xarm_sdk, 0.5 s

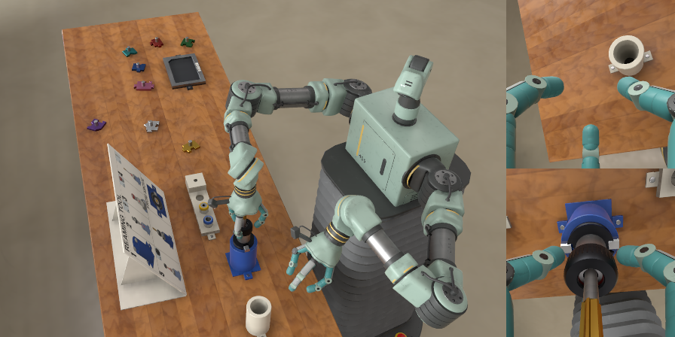R 515 -16 179, 0 0 -100, -70 -71 0, 57, tips 0 -36 146, 31 18 146, -32 19 147. L 493 255 249, 60 5 -80, 1 -100 -6, 58, tips 0 37 147, 32 -19 147, -32 -18 147. Base. Camera 1001 939 1510, -33 -62 -71, -90 44 3
right.set_servo_cartesian([515.1, -15.8, 179.3, 179.9, 0.1, -44.8])
right.set_gripper_position(340)
right.move_thumb(0.0, -35.9, 146.3)
right.move_index(31.4, 18.1, 146.4)
right.move_middle(-31.9, 18.7, 146.5)
left.set_servo_cartesian([492.6, 254.6, 249.2, -176.0, -36.6, -1.9])
left.set_gripper_position(346)
left.move_thumb(0.0, 37.0, 146.7)
left.move_index(32.0, -18.6, 146.8)
left.move_middle(-32.0, -18.3, 146.6)
base.move(0.0, 0.0, 0.0)

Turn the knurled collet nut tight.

right.set_servo_cartesian([514.2, -16.0, 179.3, 180.1, 0.1, 24.7])
right.set_gripper_position(342)
right.move_thumb(0.0, -35.3, 146.3)
right.move_index(31.2, 17.9, 146.3)
right.move_middle(-32.0, 18.8, 146.5)
left.set_servo_cartesian([492.7, 254.6, 249.1, -176.1, -36.6, -1.8])
left.move_thumb(0.0, 36.6, 146.9)
left.move_index(32.6, -18.4, 146.7)
left.move_middle(-31.8, -18.9, 146.4)
base.move(-0.1, 0.0, 0.0)
